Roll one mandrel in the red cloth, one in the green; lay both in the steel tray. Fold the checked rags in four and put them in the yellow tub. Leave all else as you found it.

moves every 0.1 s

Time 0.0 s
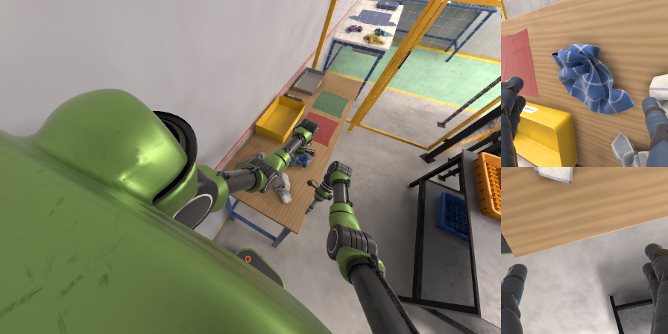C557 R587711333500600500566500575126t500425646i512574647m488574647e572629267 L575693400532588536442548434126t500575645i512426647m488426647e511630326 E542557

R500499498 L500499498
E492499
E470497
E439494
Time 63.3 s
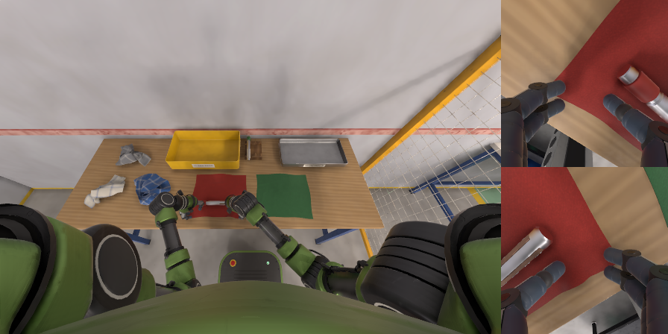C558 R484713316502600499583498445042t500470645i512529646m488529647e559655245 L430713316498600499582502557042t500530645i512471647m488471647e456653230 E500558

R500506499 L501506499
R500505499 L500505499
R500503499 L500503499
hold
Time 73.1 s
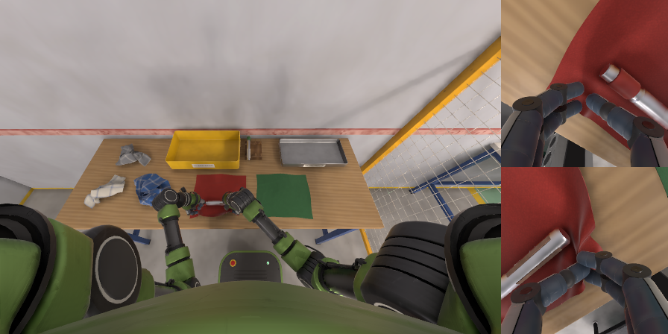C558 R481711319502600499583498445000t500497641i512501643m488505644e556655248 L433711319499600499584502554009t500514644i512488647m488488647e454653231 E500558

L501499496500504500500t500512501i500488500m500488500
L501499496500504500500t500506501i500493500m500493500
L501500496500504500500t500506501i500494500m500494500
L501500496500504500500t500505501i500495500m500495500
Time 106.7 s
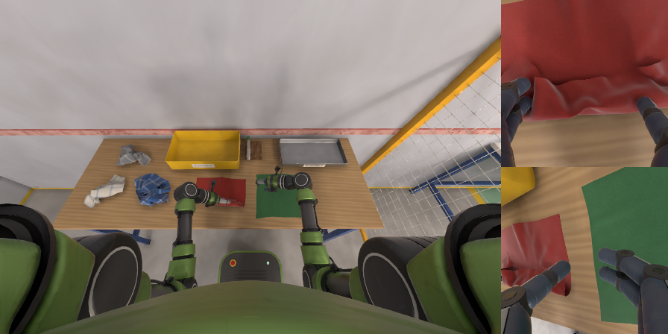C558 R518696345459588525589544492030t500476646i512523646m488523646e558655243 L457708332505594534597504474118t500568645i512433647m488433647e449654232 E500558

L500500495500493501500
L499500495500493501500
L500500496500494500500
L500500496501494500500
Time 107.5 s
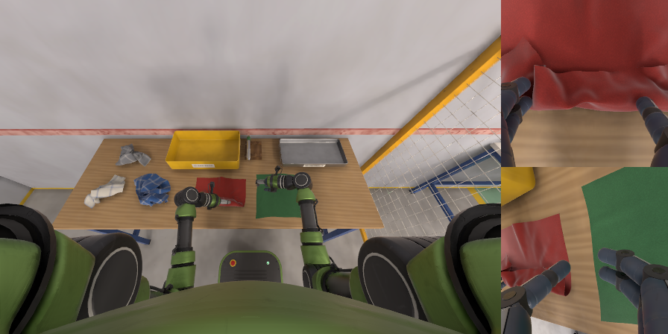C558 R518696345459588525589544492030t500476646i512523646m488523646e558655243 L457708330500594534599504489118t500568645i512433647m488433647e449653227 E500558

hold
L500500499
hold
Lt500499501
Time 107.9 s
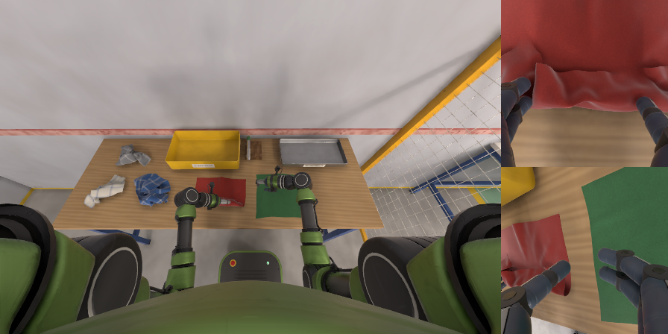C558 R518696345459588525589544492030t500476646i512523646m488523646e558655243 L457708329500594534599504490118t500568646i512433647m488433647e449653226 E500558

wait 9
Lt500500499
hold
L500501499
L500501500500501500500
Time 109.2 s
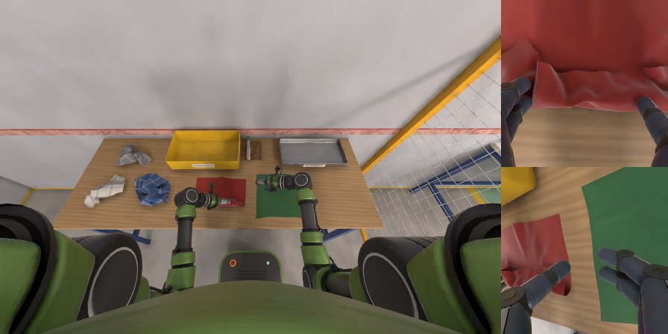C558 R518696345459588525589544492030t500476646i512523646m488523646e558655243 L457708329500594534599504490118t500568645i512433647m488433647e449653226 E500558

L500501502
L500500505t500499501
L500500507500500501500
L500500508
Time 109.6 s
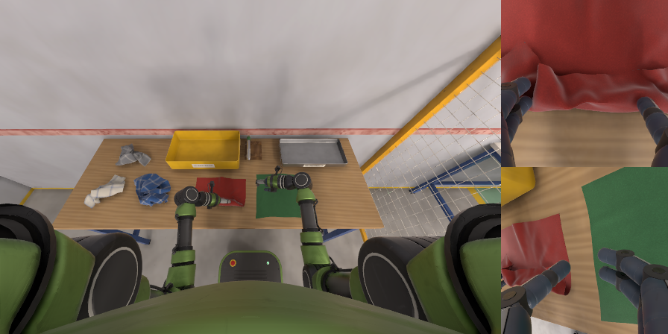C558 R518696345459588525589544492030t500476646i512523646m488523646e558655243 L457709331501594534599503489119t500569645i512433647m488433647e449653228 E500558

L500500508
L500501508500500502500
L500501508
L500501508t500498501
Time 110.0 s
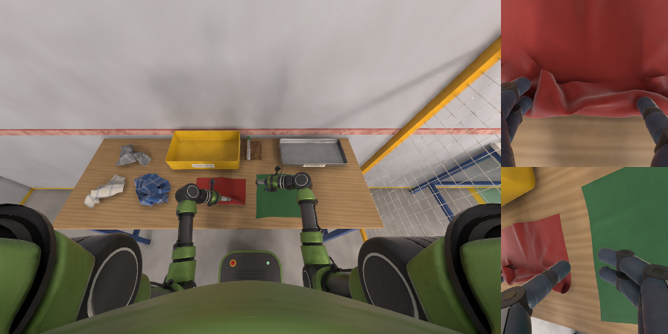C558 R518696345459588525589544492030t500476646i512523646m488523646e558655243 L457708334500594534599504489119t500569645i512433647m488433647e449654231 E500558

L500502508
L500502507501501501500
L500501505
L500501502
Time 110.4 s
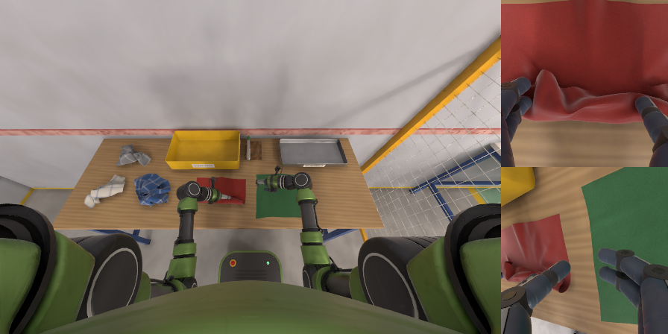C558 R518696345459588525589544492030t500476646i512523646m488523646e558655243 L457709336499594534599505488118t500567646i512433647m488432646e448654233 E500558

Lt500500499
Lt500501499
hold
Lt500501500
hold
Lm500502501
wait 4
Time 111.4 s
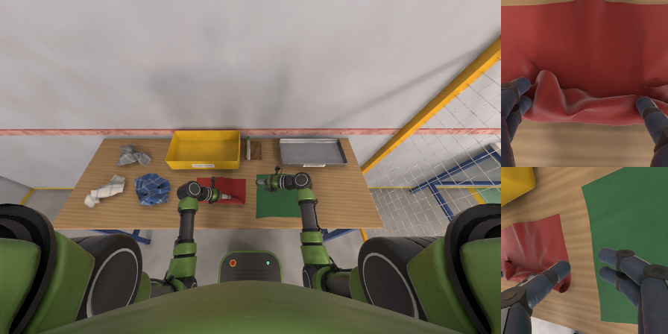C558 R518696345459588525589544492030t500476646i512523646m488523646e558655243 L457709337499594535599506488119t500568645i512433647m488432647e448654234 E500558

L500501502m500503501
L500502505
L500503507
L500504507
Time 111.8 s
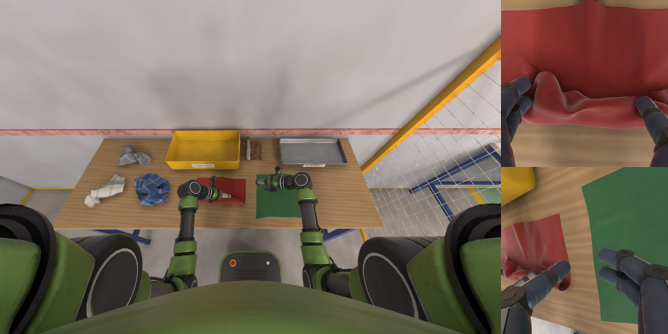C558 R518696345459587525589544492030t500476646i512523646m488523646e557655243 L457709339498594535599506488118t500568645i512433647m488432647e448654235 E500558

L500505506
L499504506500500498500
L499504506m500503500
L500503506500500498500
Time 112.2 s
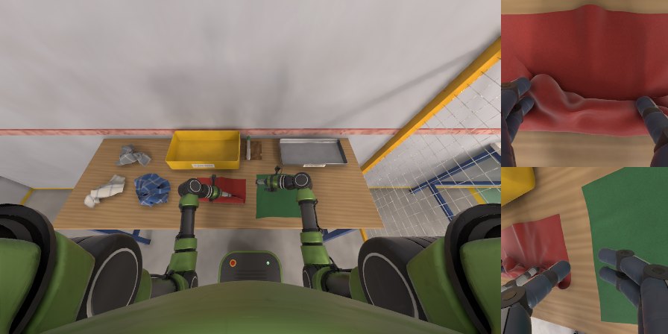C558 R518696345459588525589544492030t500476646i512523646m488523646e558655243 L457711341500594535599505488117t500568645i512433647m488435647e448655237 E500558

L500503505m500499500
L500502505m500498500
L500502503m500498500
hold
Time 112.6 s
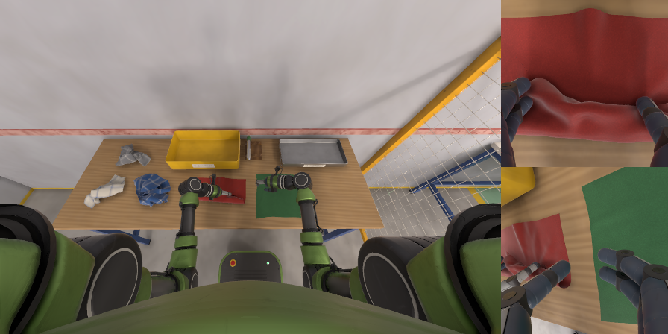C558 R518696345459588525589544492030t500476646i512523646m488523646e558655243 L457712342500594534599504488118t500568645i512433647m488433647e448655239 E500558

hold
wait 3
L500496499
L500493500
L500489500
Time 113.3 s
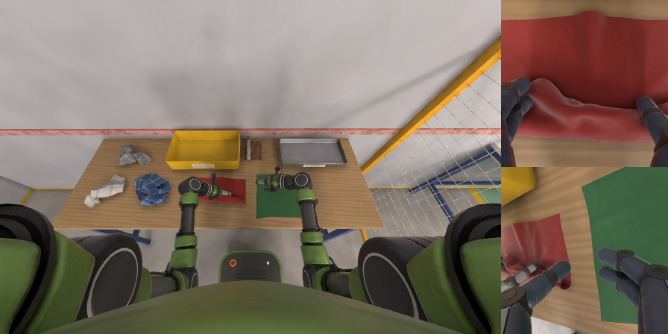C558 R518696345459588525589544492030t500476646i512523646m488523646e558655243 L457711343500594535599504488118t500568645i512433647m488433647e448655240 E500558

L500487500
L500486499
L500487499
L500489495
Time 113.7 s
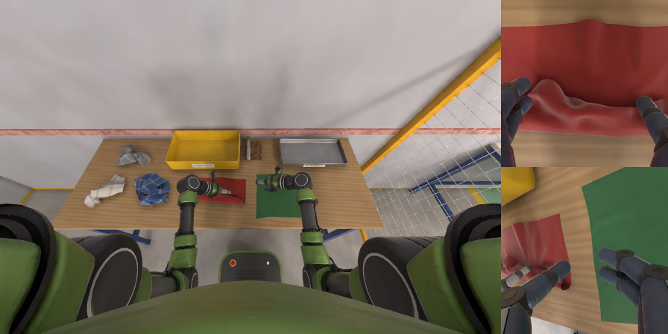C558 R518696345459588525589544492030t500476646i512523646m488523646e558655243 L457706343500594535599504488118t500568645i512433647m488433647e448655240 E500558

L500491492
L500494487
L500495485
L500497485
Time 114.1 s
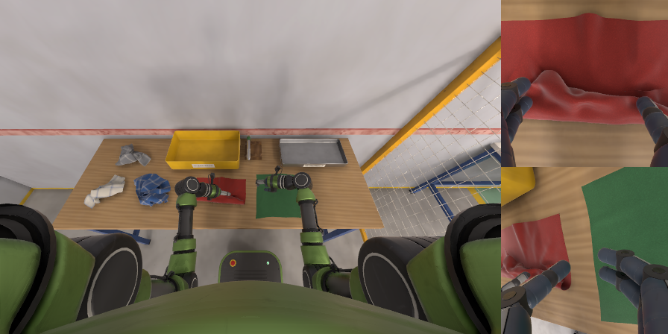C558 R518696345459588525589544492030t500476646i512523646m488523646e558655243 L457704339500594534599504488118t500568645i512433647m488433647e448654236 E500558

L500498488
L500499492
hold
hold
hold
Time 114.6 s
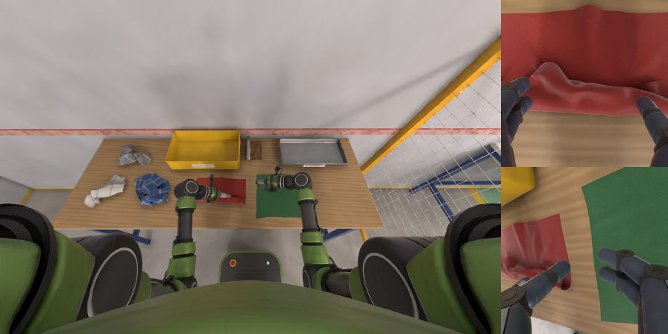C558 R518696345459588525589544492030t500476646i512523646m488523646e558655243 L457704336500594534599504488118t500568645i512433647m488433647e449654233 E500558

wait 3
L500500499
hold
hold
L500500495502500500500
L500500491505500499500
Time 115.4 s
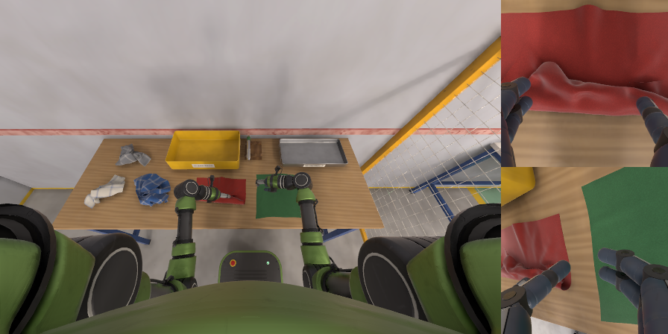C558 R518696345459588525589544492030t500476646i512523646m488523646e558655243 L457704336500593536599504488118t500568645i512433647m488433647e449654233 E500558

L500500485509500499500
L500500481513501499500
L500501480515501500500
L500501481517501500500
